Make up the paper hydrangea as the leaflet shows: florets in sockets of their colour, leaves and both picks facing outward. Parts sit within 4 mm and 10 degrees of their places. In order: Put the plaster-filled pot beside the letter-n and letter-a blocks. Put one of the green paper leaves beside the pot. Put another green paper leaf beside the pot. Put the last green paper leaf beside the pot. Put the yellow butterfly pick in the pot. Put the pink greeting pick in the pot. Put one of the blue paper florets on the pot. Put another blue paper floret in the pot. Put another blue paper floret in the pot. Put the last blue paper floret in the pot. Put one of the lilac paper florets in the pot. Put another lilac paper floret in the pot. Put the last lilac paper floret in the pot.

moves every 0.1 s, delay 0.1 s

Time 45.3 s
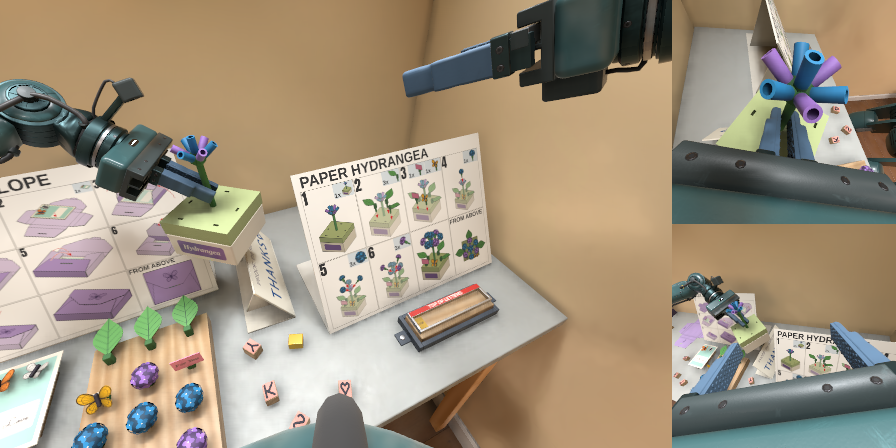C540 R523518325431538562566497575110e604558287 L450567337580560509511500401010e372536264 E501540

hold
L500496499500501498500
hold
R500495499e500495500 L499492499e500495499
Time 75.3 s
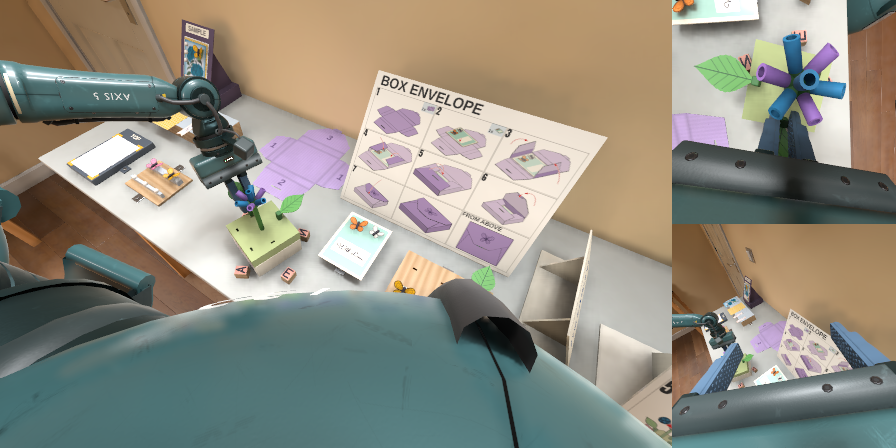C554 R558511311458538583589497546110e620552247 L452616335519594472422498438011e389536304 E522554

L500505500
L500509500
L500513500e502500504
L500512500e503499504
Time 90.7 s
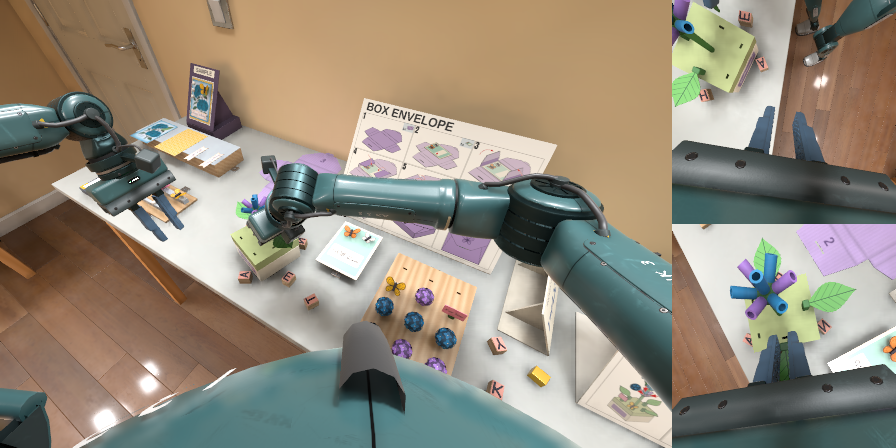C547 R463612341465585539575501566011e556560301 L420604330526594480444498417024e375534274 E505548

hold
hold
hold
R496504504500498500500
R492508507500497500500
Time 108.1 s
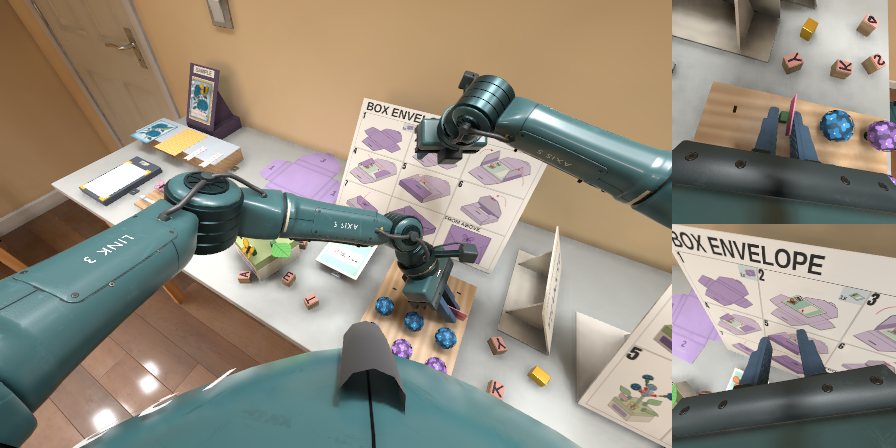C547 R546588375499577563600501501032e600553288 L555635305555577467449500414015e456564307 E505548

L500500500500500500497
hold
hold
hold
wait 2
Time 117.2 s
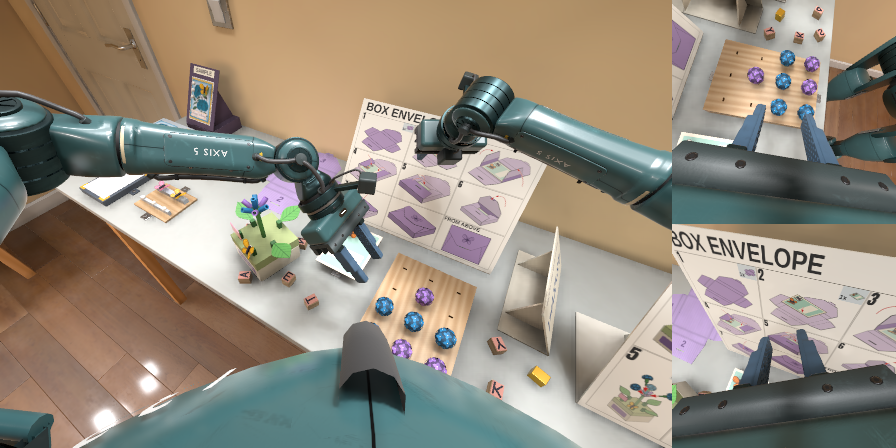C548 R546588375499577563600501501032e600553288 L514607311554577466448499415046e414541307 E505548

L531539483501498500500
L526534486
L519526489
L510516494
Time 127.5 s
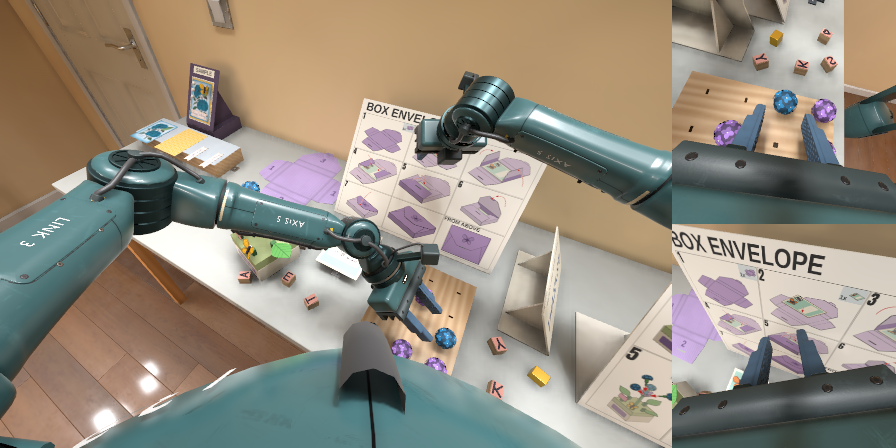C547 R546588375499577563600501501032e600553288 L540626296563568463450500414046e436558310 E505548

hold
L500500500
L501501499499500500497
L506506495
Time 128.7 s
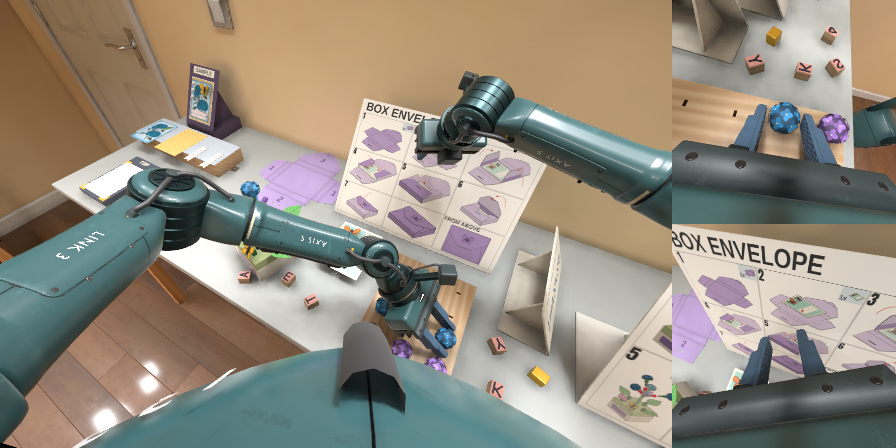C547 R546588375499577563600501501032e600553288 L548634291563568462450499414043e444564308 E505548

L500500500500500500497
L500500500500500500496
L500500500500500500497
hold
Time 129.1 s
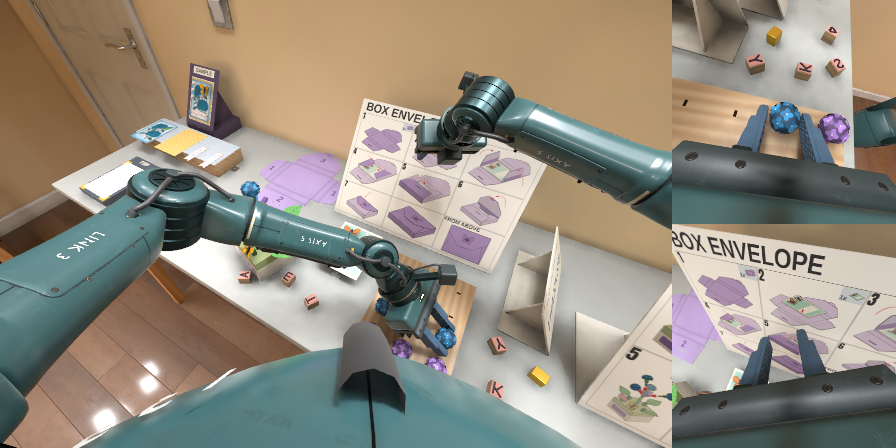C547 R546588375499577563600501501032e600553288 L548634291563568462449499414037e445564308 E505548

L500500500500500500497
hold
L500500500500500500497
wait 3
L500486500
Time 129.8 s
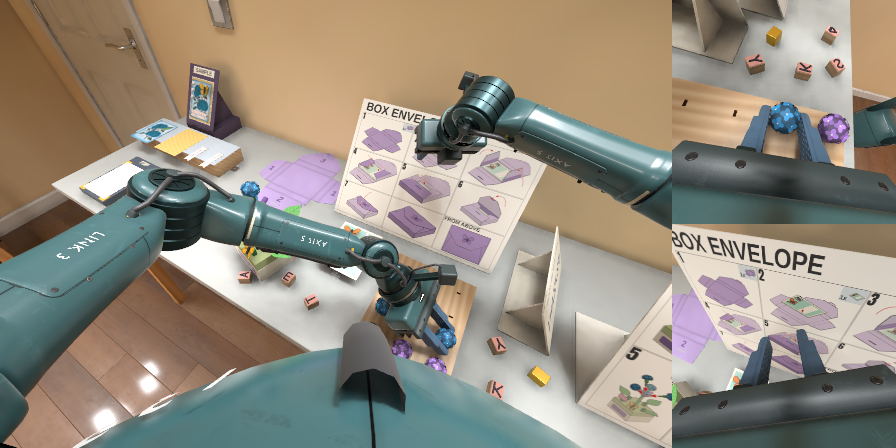C547 R546588375499577563600501501032e600553288 L548634291563568462449499414034e445564308 E505548

L499471500
L498462500
L495459502501499499500
L484461507502498496500e475470505
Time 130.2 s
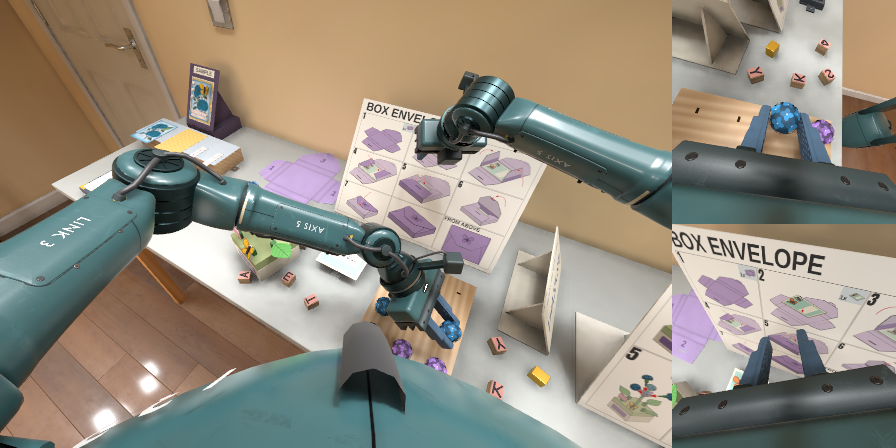C547 R546588375499577563600501501032e600553288 L547624291563569463450499414034e443556310 E505548

L472466512503496494500e459477501
L462474516503495492500e447489495
L457481519504494490500e440500488
L454485521505494489500e437506481
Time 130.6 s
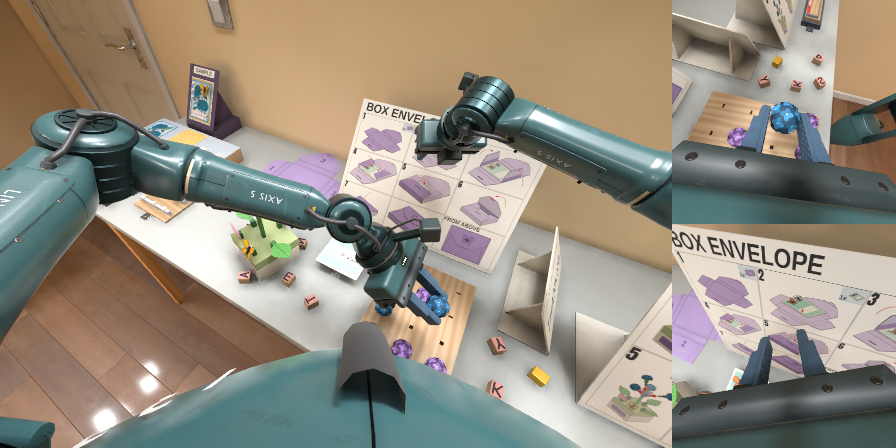C547 R546588375499577563600501501032e600553288 L536609296570565469455507411034e427547311 E505548

L454486521505494489500
L453486521505494489500
L452487521505494490500
L452488521505494490500
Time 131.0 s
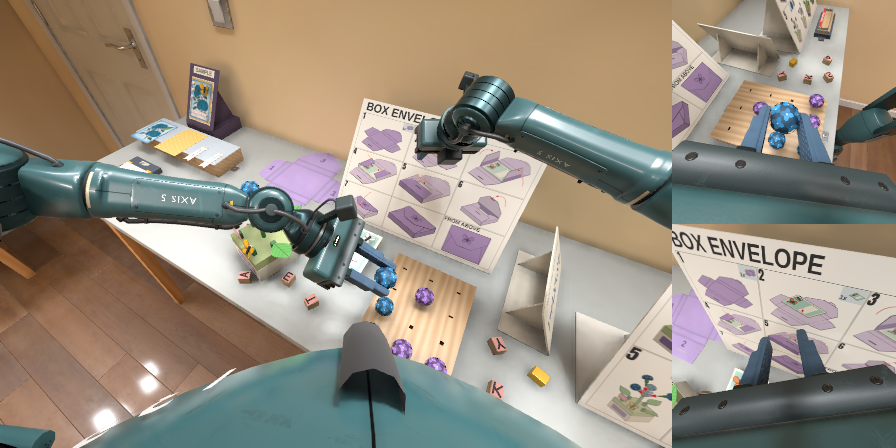C547 R546588375499577563600501501032e600553288 L516602305582554482466520408034e400551299 E505548

L453489521505493489500
L452491521505493489500
L451492521505494489500
L452492522505494489500
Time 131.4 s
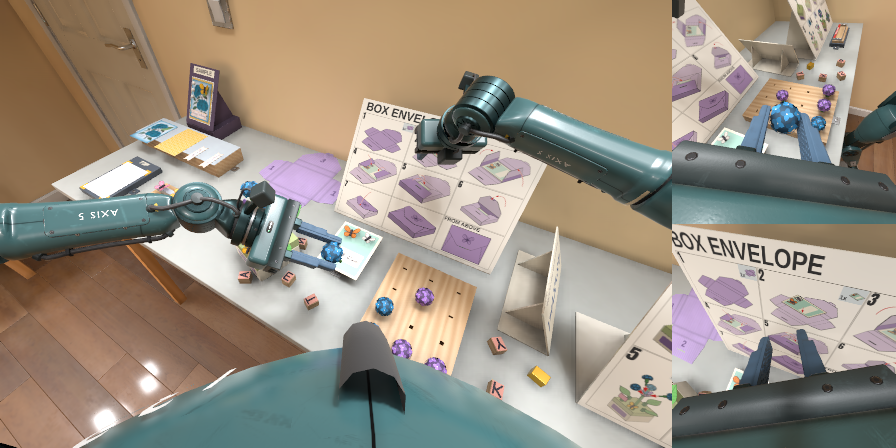C547 R546588375499577563600501501032e600553288 L495597314591541494480532407034e381557281 E505548

L452493522505493489500e481500468
L451495522505493489500
L451496522506494489500
L451497521506494489500
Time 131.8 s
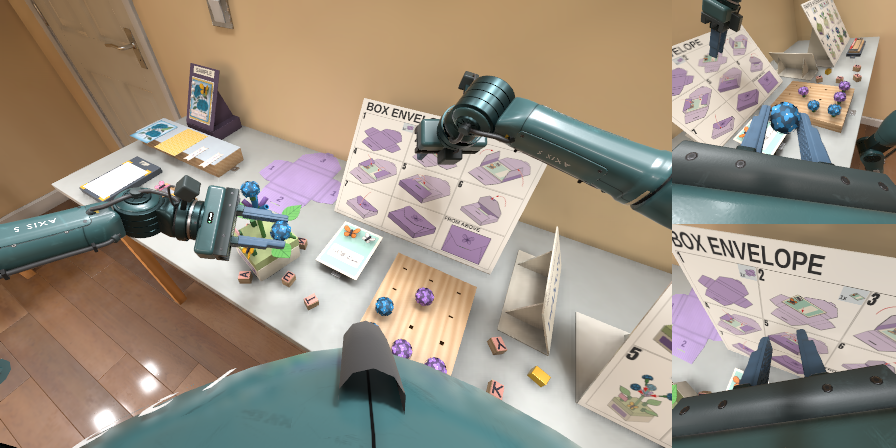C547 R546588375499577563600501501032e600553288 L474594324596526506495540409034e373558266 E505548

L451497521505493489500
L451497521505493489500
L455497520505494490500
L471501516504496493500
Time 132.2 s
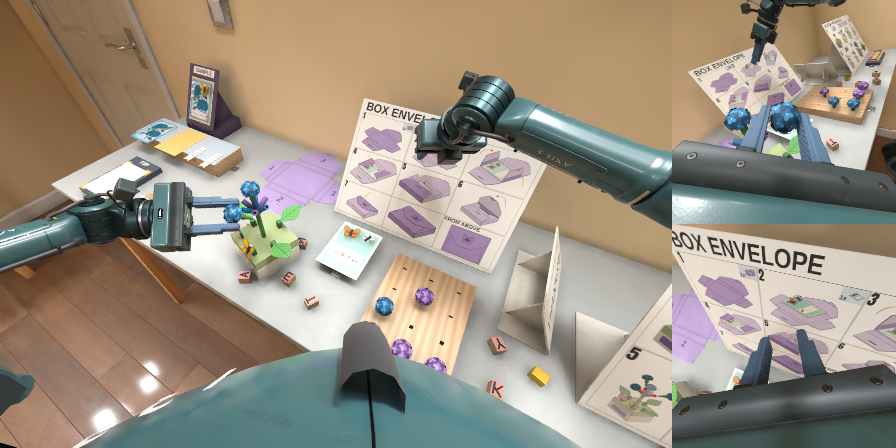C547 R546588375499577563600501501032e600553288 L452593333598509518512547413034e370559259 E505548

L488505512502497496500
L498504507
hold
hold
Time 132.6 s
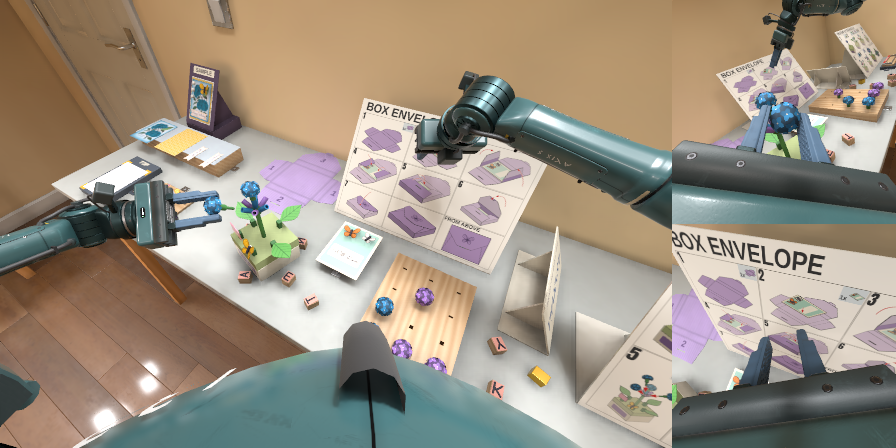C548 R546588375499577563600501501032e600553288 L444594338597501522519549415034e371562260 E505548

hold
hold
L504502500499501500500
L508503501
L507504501
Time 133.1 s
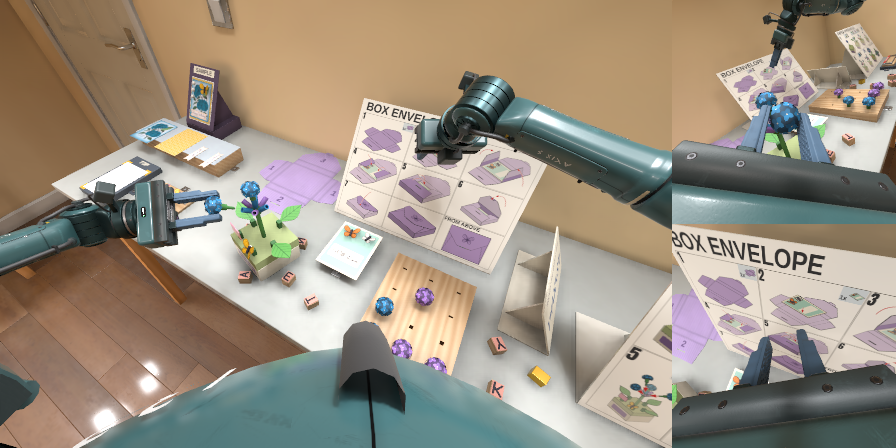C547 R546588375499577563600501501032e600553288 L445594338598501522519549415034e372562260 E505548

L504503501
L501502501
hold
hold
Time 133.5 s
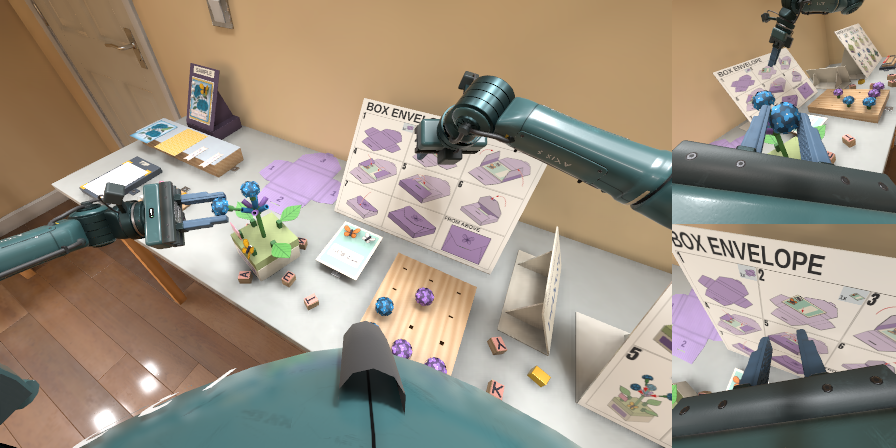C547 R546588375499577563600501501032e600553288 L447595338598501522518548414034e373563261 E505548

L502502501499500501500
L504504503e502499505
L506506505
L506507506
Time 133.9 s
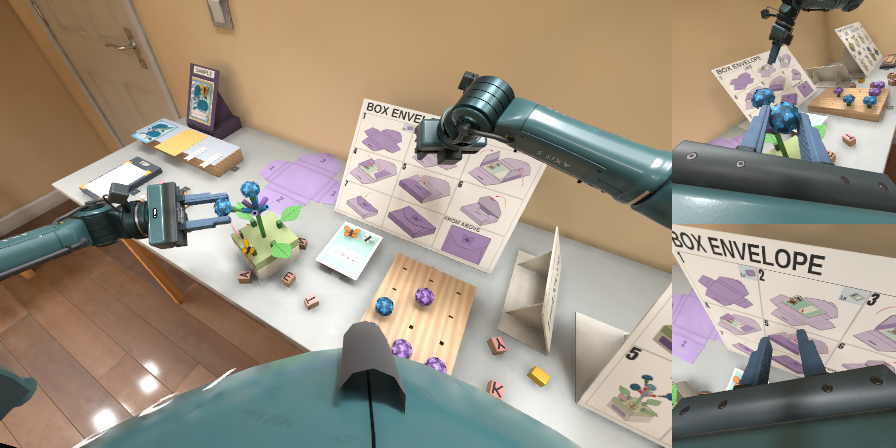C547 R546588376499577563600501501032e600553288 L448597339598502521518548414034e373563262 E505548

L506507506
L505505505
hold
hold
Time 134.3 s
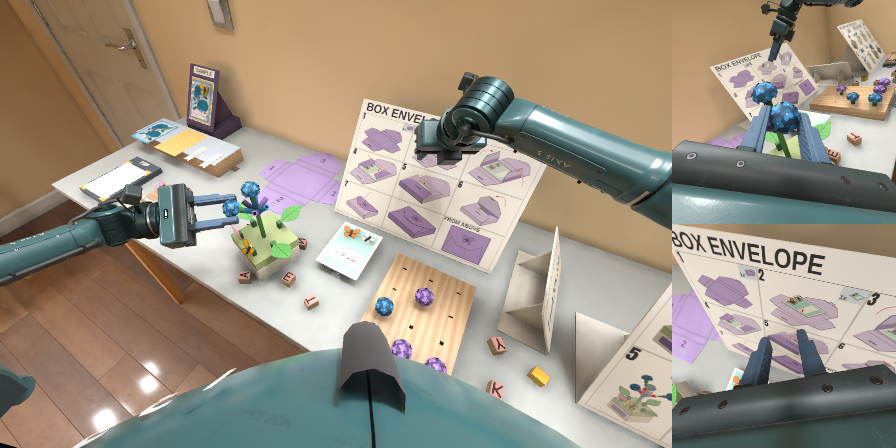C547 R546588375499577563600501501032e600553288 L450599341598502521518548414034e375566265 E505548

L500501500500500500512
hold
hold
hold
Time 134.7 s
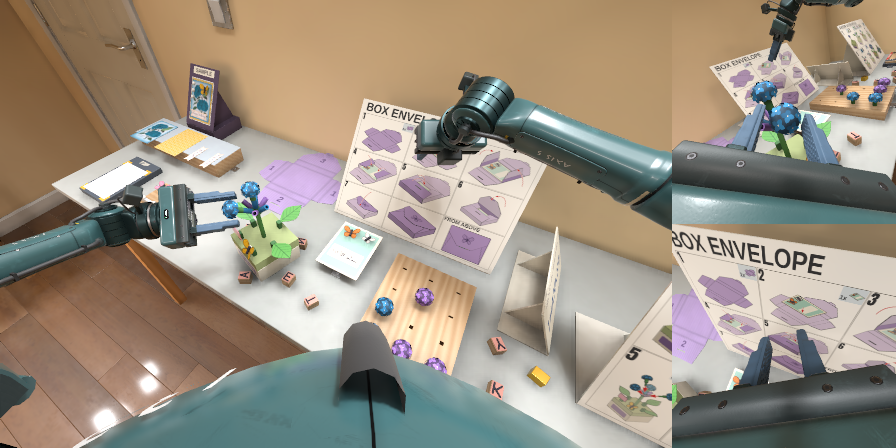C548 R546588375499577563600501501032e600553288 L450600341598502521518548414046e375566265 E505548

L499499499
L490495495
L481490489500500501500
L482485481498501504500
L492484474496502508500
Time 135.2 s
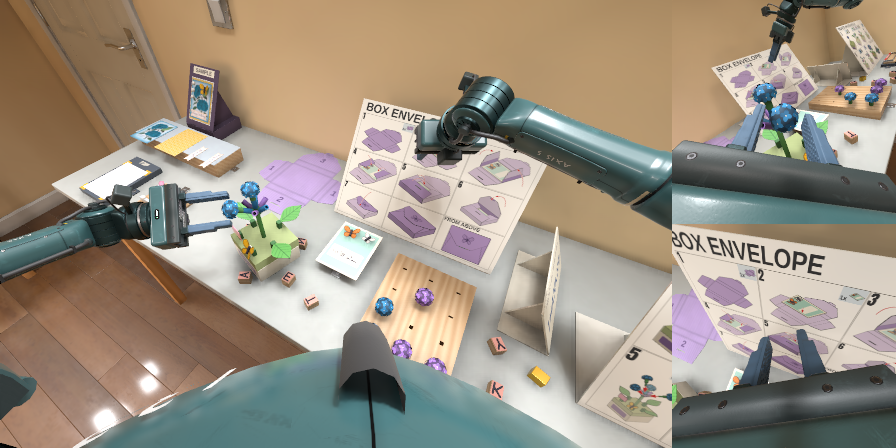C548 R546588375499577563600501501032e600553288 L446597339598503522518548414046e373563262 E505548

L511486474494503512500
L527490476492504514500
L535493477492504515500
L537496477492504515500
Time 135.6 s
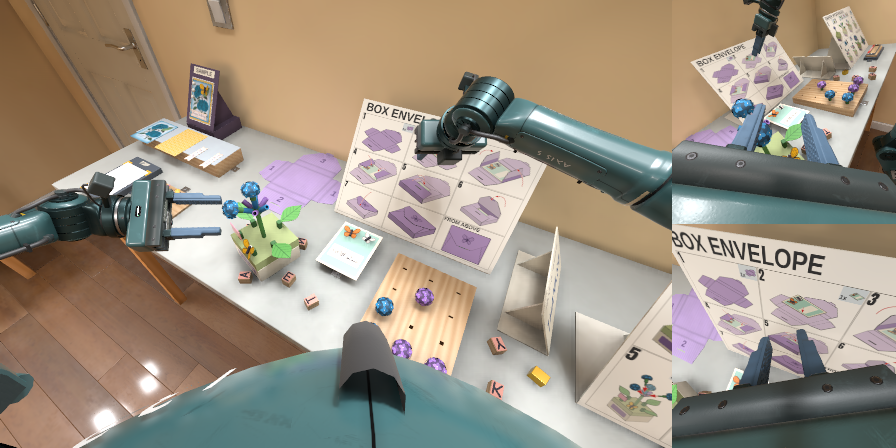C547 R546588376499577563600501501032e600553288 L449591329597520516507542410046e368553255 E505548

L537499477492504515500
L537504477492504515500
L536510477492504515500
L536515477492504515500
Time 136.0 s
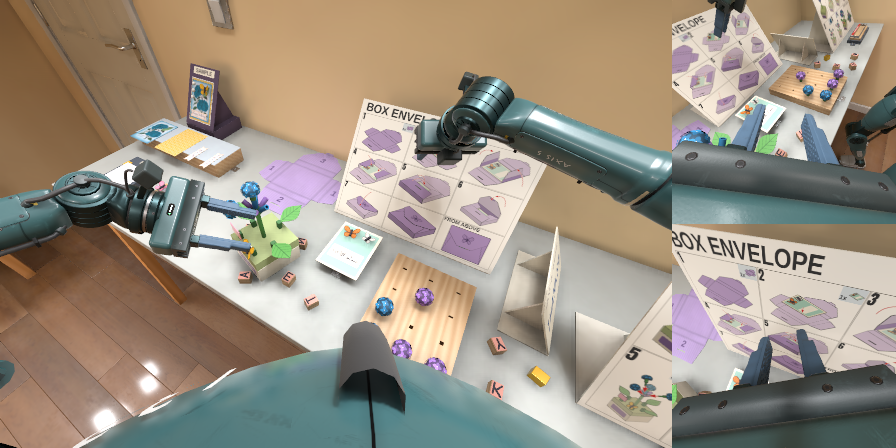C547 R546588375499577563600501501032e600553288 L466591319590543507493531405046e368551258 E505548

L535520478491504515500e515505532
L535525478491503515500e519506536
L535529478492503515500e524509538
L534531479493503514500e529512538
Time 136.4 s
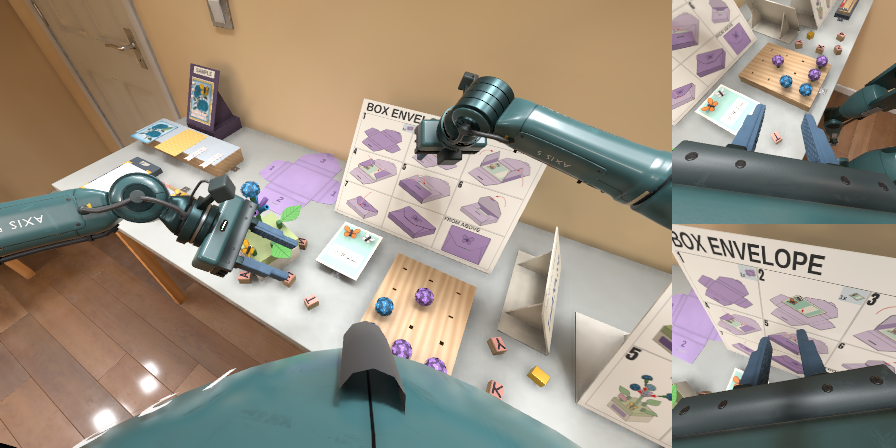C547 R546588375499577563600501501032e600553288 L481599309578562495481516403046e375553272 E505548

L533532481494503512500e531514535
L533533483495502509500e534516531
L532534485496502507500
L530534487497501505500
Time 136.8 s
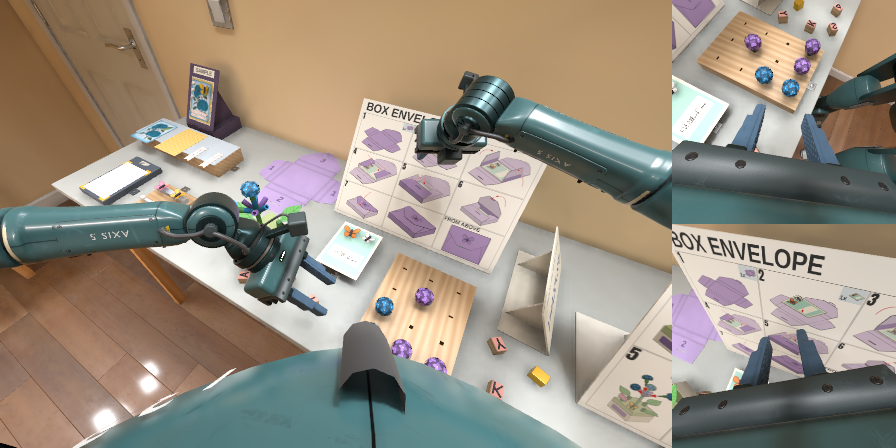C548 R546588375499577563600501501032e600553288 L496613300566574486475504403046e388559287 E505548

L523527491
L516518495500500501500
L507509498
L502503500
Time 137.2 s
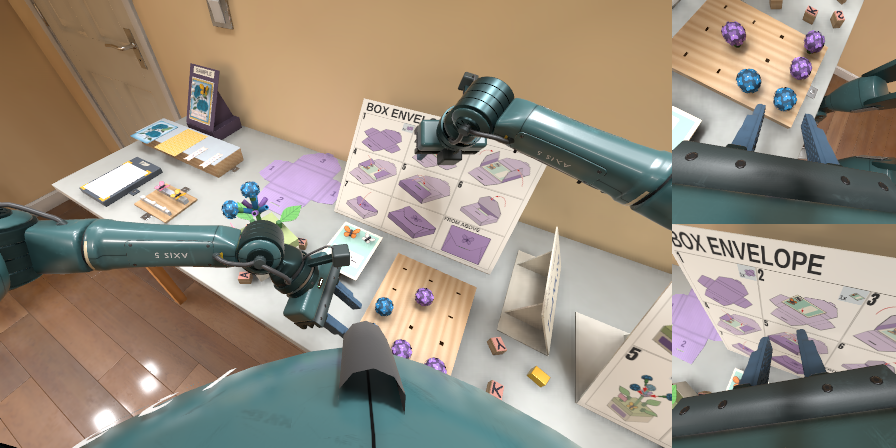C547 R546588375499577563600501501032e600553288 L506625296562577483474500404046e399567293 E505548

L500500500
hold
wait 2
L506506498500500500497
L513513497499500501496
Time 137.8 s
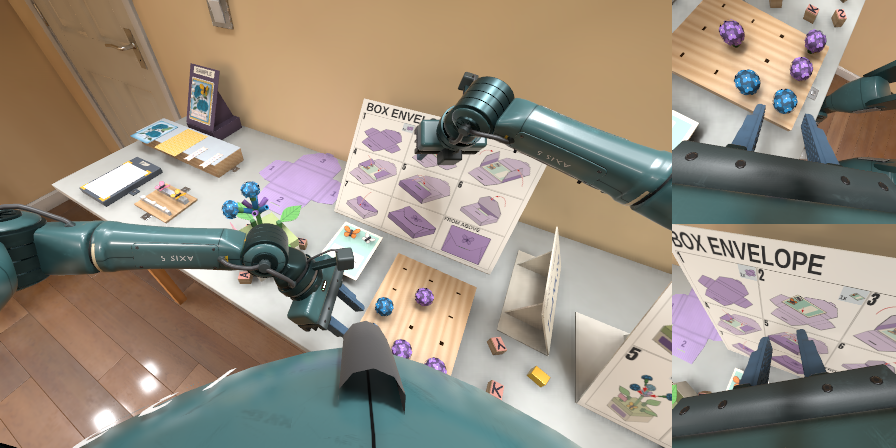C547 R546588375499577563600501501032e600553288 L507625296562577483474500404046e400567294 E505548

L514515496
L512513497
L509512497
L507510498
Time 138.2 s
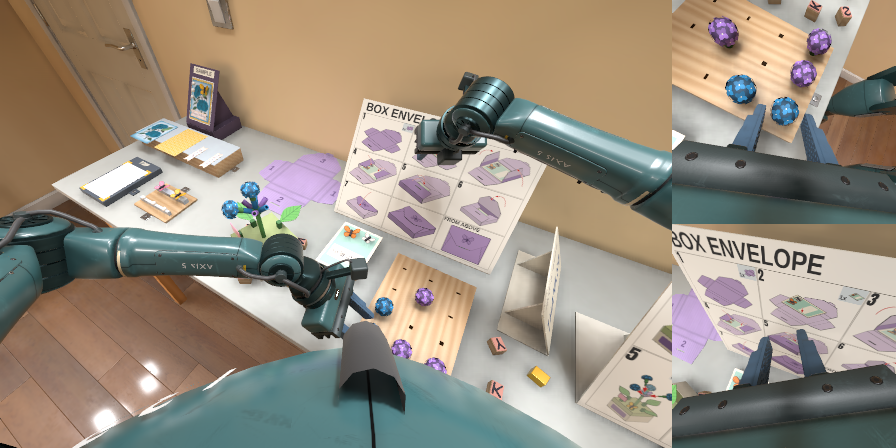C548 R546588375499577563600501501032e600553288 L512631295561577482474499404042e405571295 E505548

L504505499
hold
L500500500
L500500500500500500497
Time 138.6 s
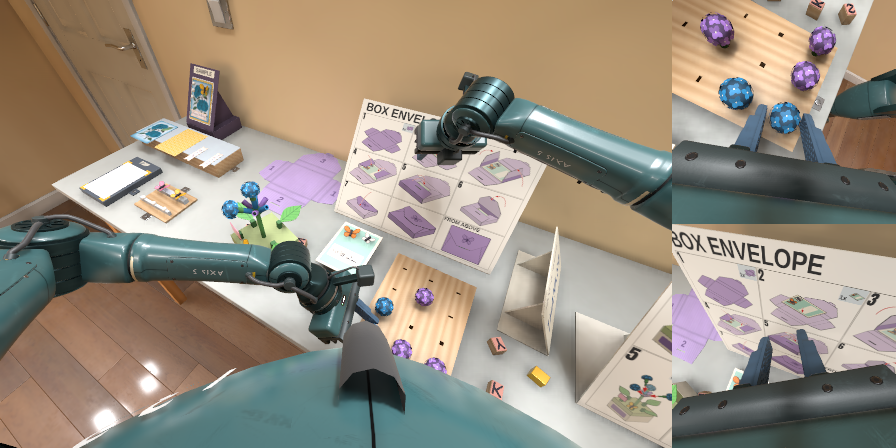C547 R546588375499577563600501501032e600553288 L514634294561577482474499404042e407573295 E505548

hold
L500500500500500500497
hold
L500500500500500500497
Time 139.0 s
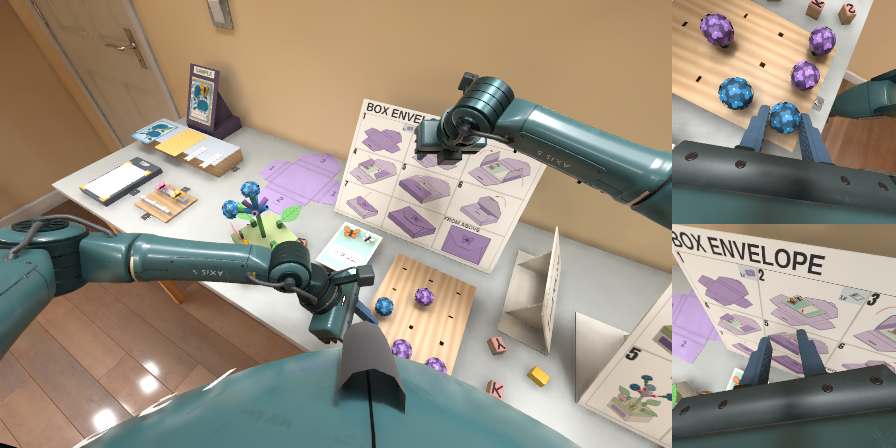C547 R546588375499577563600501501032e600553288 L514634294561577482474499404036e407573295 E505548

hold
L500500500500500500497
hold
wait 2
L500487500
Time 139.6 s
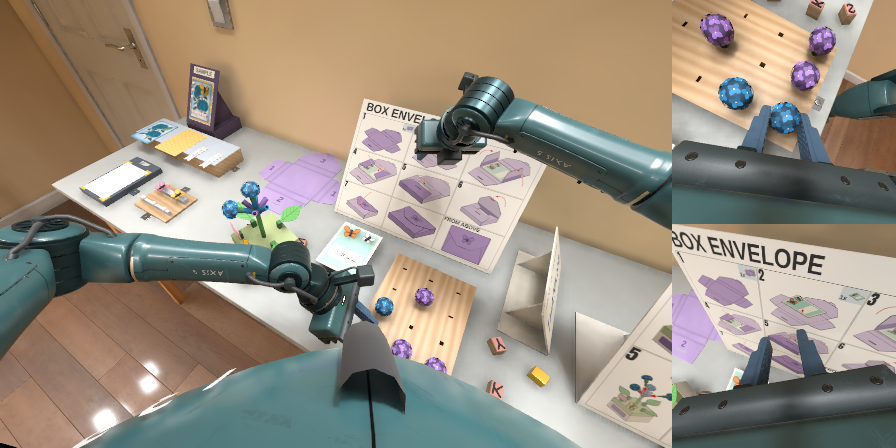C547 R546588375499577563600501501032e600553288 L514634294561577482474499404033e407573295 E505548

L500473500
L499463501e495481507
L498459502499499501500e495478508
L495458506498497503500e494477507
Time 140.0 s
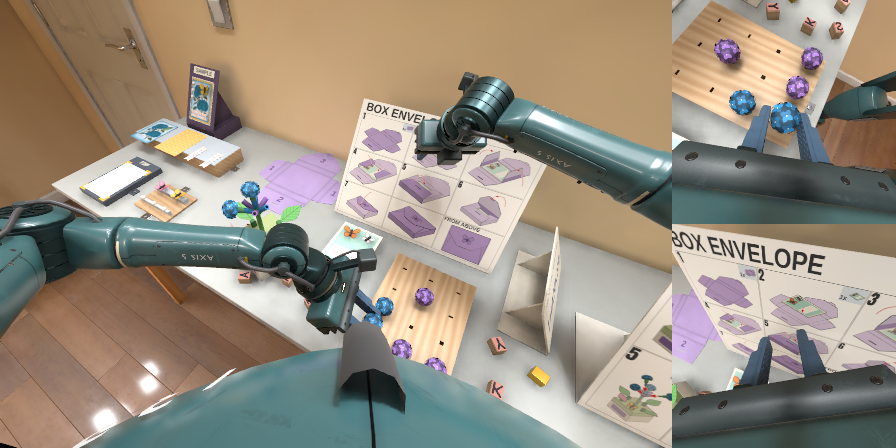C547 R546588375499577563600501501032e600553288 L514621294561577483474499403033e406568297 E505548

L490458512497495504500e494473506
L484459519495492507500e491473504
L480461524494490509500e492472503
L478463527493488510500
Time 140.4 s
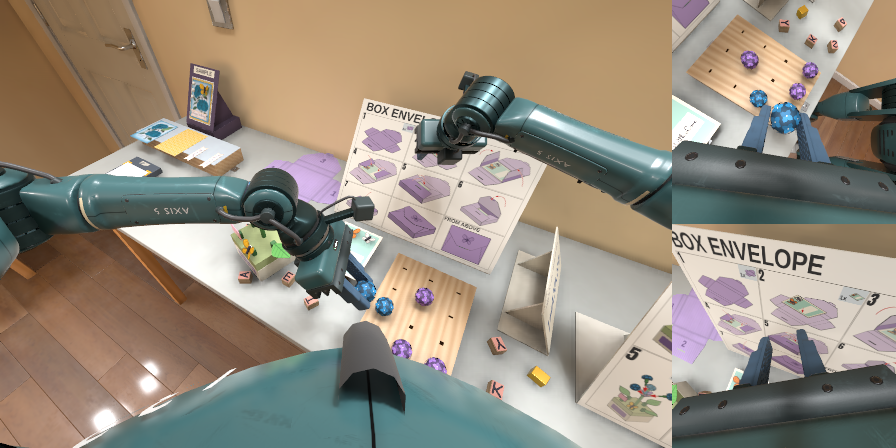C547 R546588376499577563600501501032e600553288 L508603301556581484484492402033e403557300 E505548

L478463528493488510500
L476465529493488510500
L476467529492487510500
L475469530492487509500
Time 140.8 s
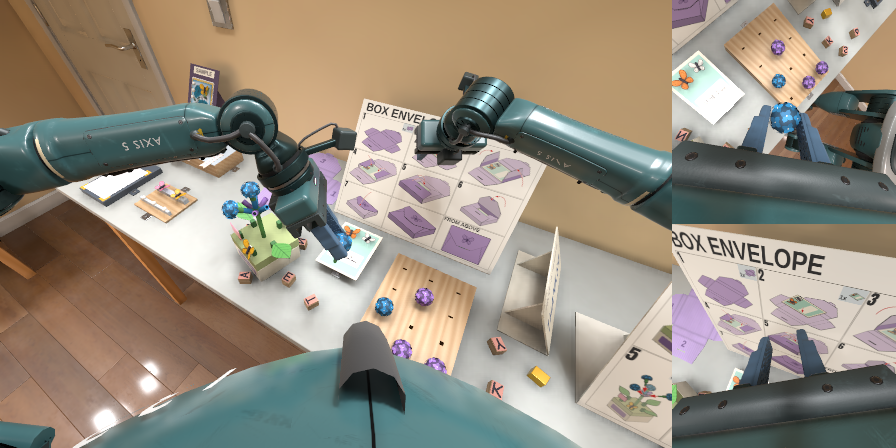C547 R546588375499577563600501501032e600553288 L498588314546587485505481402033e400546300 E505548

L475473530492487508500
L475478531492486507500
L475482531492485506500
L475486531491485505500
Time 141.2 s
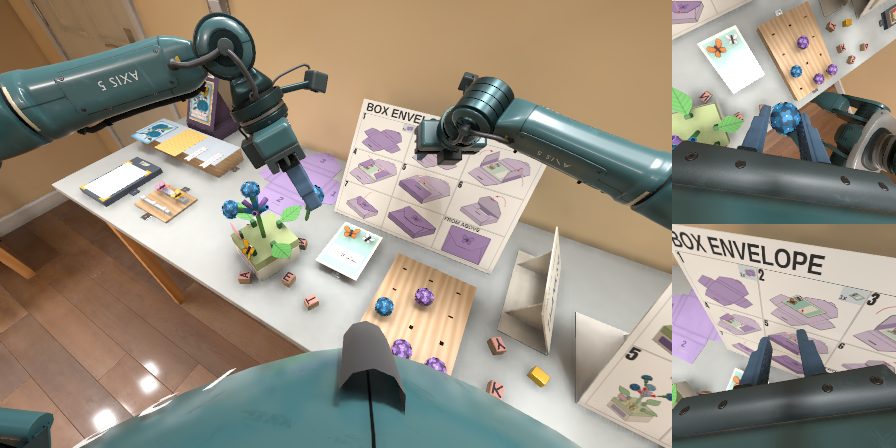C547 R546588375499577563600501501032e600553288 L487577327539590483528470409033e400538300 E505548

L475489532491485505500
L475494533491485504500
L475499533491485502500
L474505535491485501500
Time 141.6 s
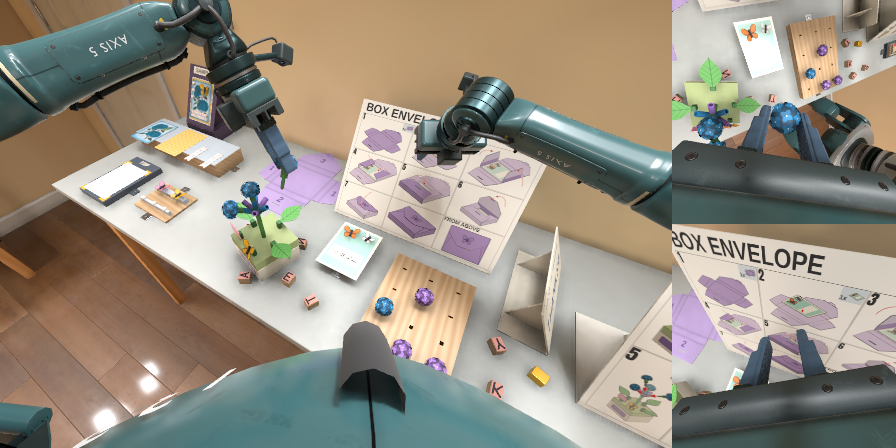C547 R546588375499577563600501501032e600553288 L476573341538590479549461422033e401535301 E505548

L473510536492484500500
L473516537492484499500
L474520537492485497500
L474523537492485496500
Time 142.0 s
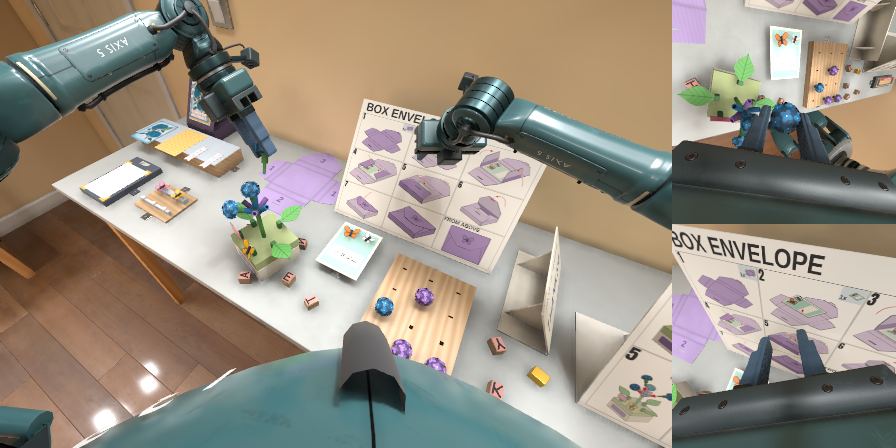C547 R546588375499577563600501501032e600553288 L464578356544587477565451442033e404537302 E505548

L476526534493486496500
L481530522494488497500
L487531509496490498500
L494524497498494499500
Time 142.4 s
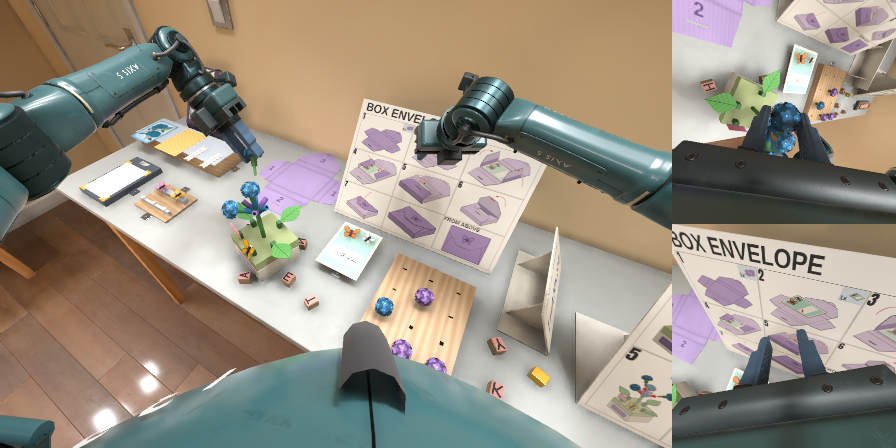C548 R546588375499577563600501501032e600553288 L455590368553581477572442461033e411543306 E505548

L499515490
L501507491
hold
L501500500
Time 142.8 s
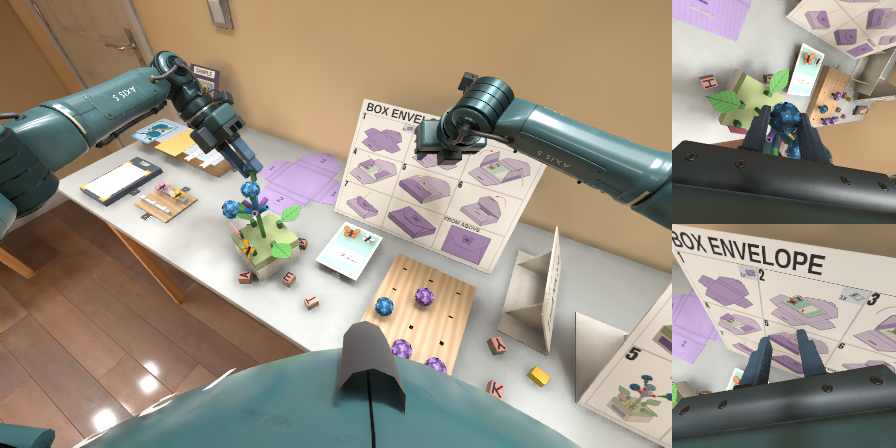C547 R546588376499577563600501501032e600553288 L454596365555581478573441464033e407547304 E505548

hold
hold
hold
L498501499499501500500
L497502497498502501500
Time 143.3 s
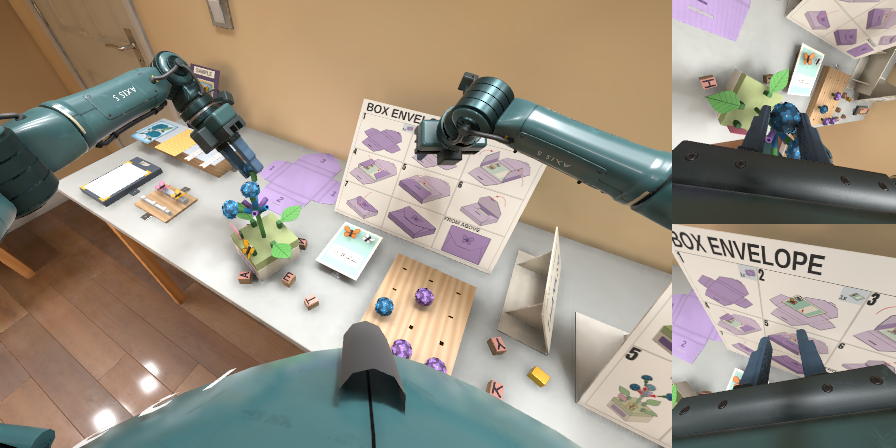C547 R546588375499577563600501501032e600553288 L454596365555581478572441464033e406547303 E505548

L498503496
L500502497
hold
hold
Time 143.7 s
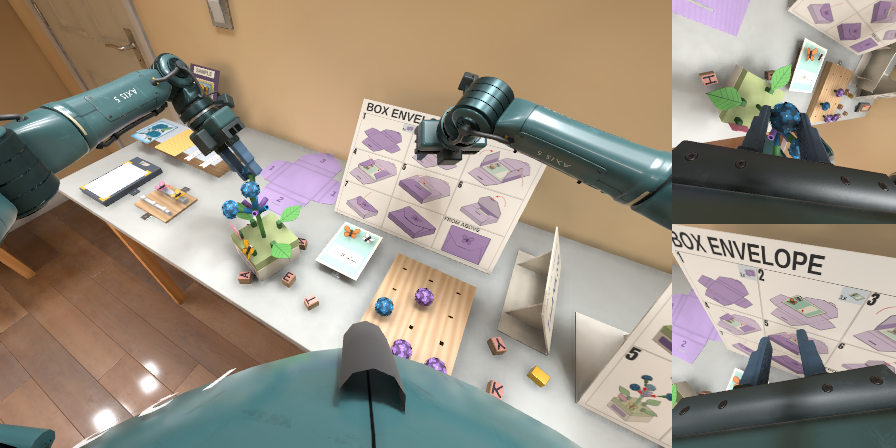C547 R546588375499577563600501501032e600553288 L453597363554581476572441464033e406547303 E505548

hold
L500503497
L501505494
L501506492
L501507492
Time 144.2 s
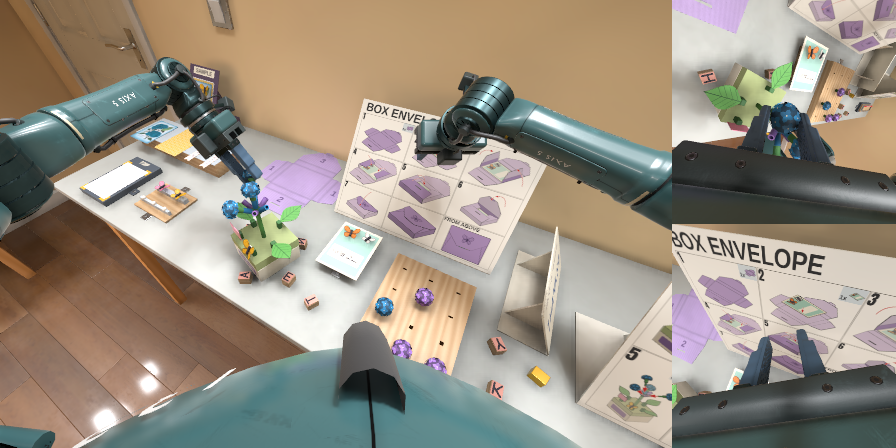C547 R546588375499577563600501501032e600553288 L454598362554581476572441464033e405548303 E505548

L501507492
L501505494
L501503496
hold
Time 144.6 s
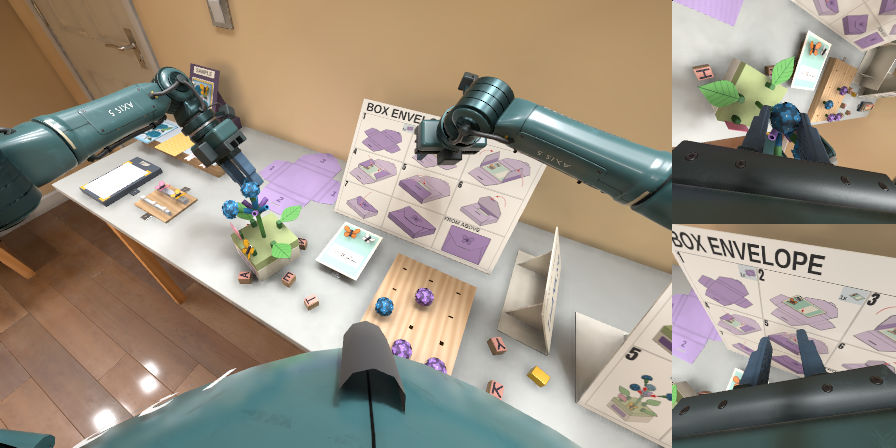C547 R546588375499577563600501501032e600553288 L454600359554581476572441464033e402550300 E505548

hold
L500501500500500500513
hold
hold
hold
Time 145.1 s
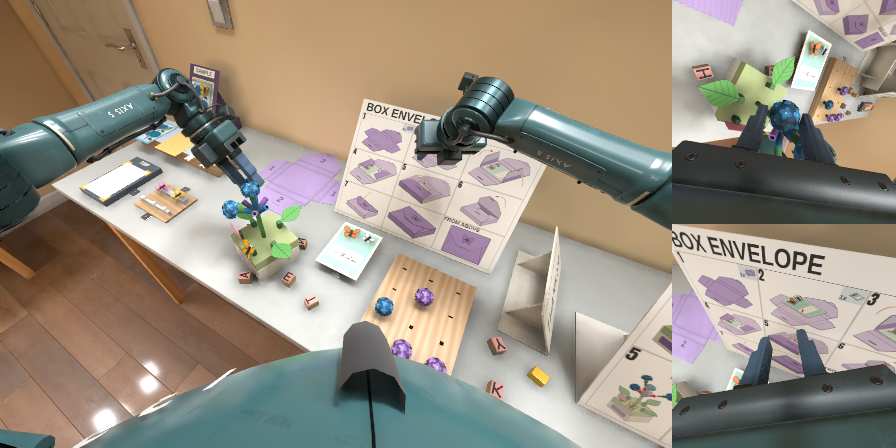C547 R546588375499577563600501501032e600553288 L454601359554581476572441464045e401550300 E505548

L499498501
L495488507
L492477512501500499500
L497470509505503499500e501482503
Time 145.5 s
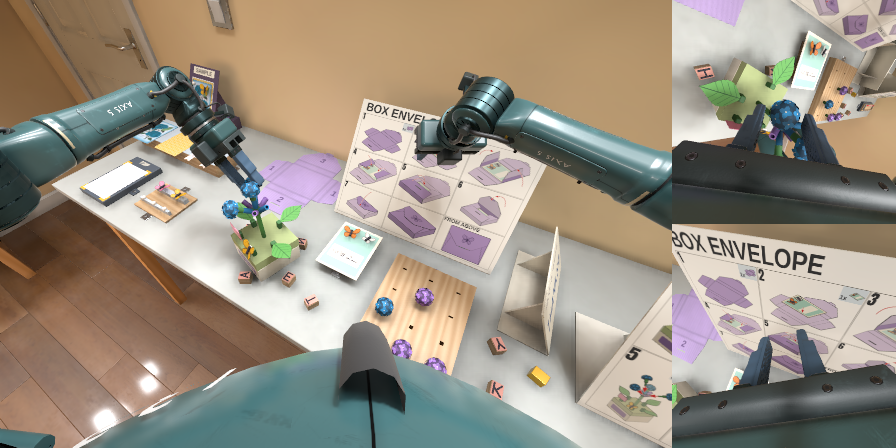C547 R546588375499577563600501501032e600553288 L453599360554581476572441464046e402549301 E505548

L505469500510506499500e491483498
L514475489513509499500
L522484479515510498500
L526489474516510498500
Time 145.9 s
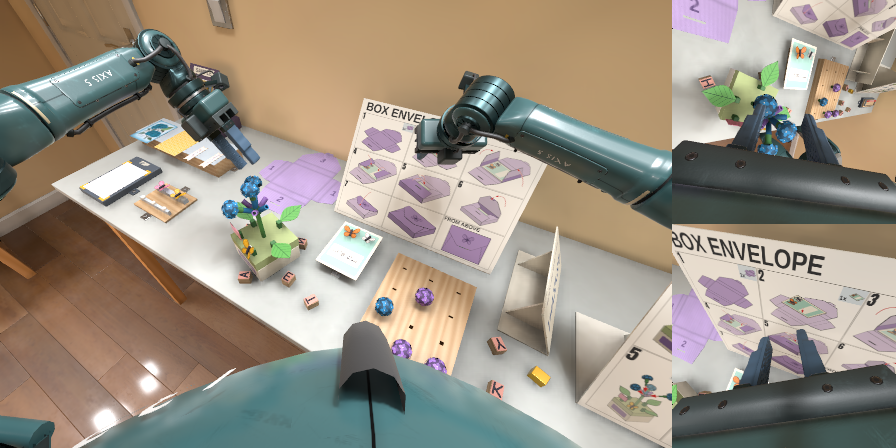C547 R546588376499577563600501501032e600553288 L455586360553583482568445451046e399543299 E505548

L527490472516510497500
L527492471516510497500
L528495471515511498500
L531500469515511498500
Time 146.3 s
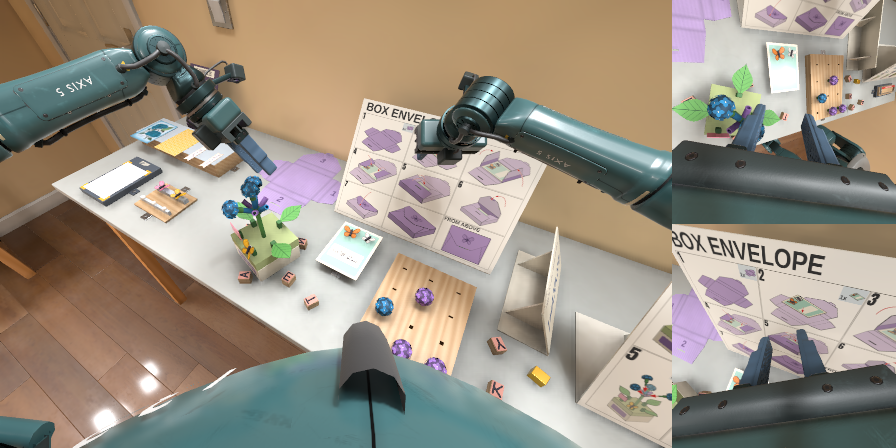C547 R546588376499577563600501501032e600553288 L467582348554584494557458429046e390542293 E505548

L534507467515510498500
L534515465515509498500
L533521466513509498500
L532528467511508498500
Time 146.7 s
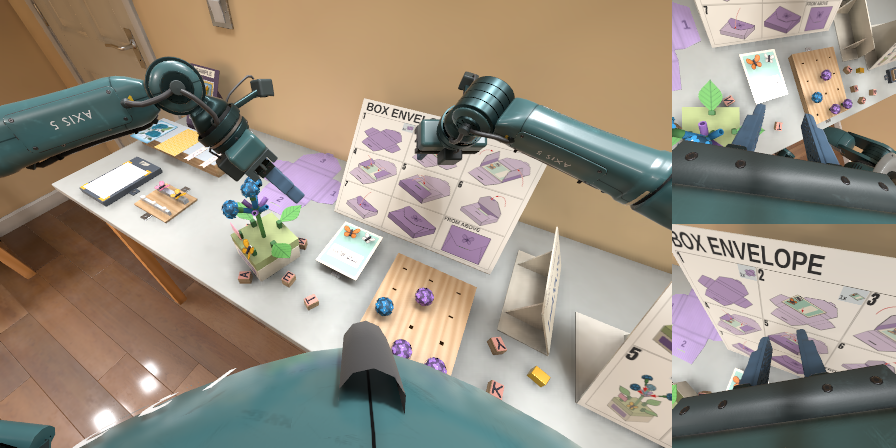C547 R546588375499577563600501501032e600553288 L481585334556582505544475414046e387544290 E505548

L531532469510506498500e508512505
L529535470508505498500e509514506
L528537471507505499500
L527538472507505499500
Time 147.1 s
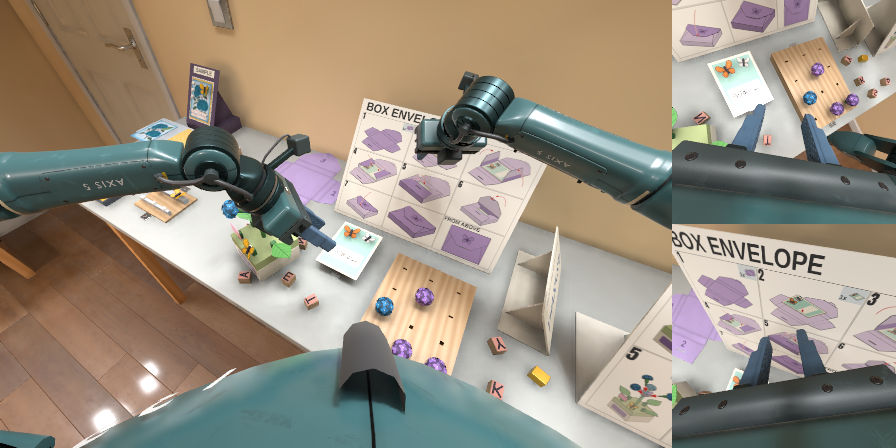C547 R546588375499577563600501501032e600553288 L495598321560580512534488407046e390550292 E505548

L527539473507504499500
L528539476506504499500
L528539480505504500500
L523531489504502500500
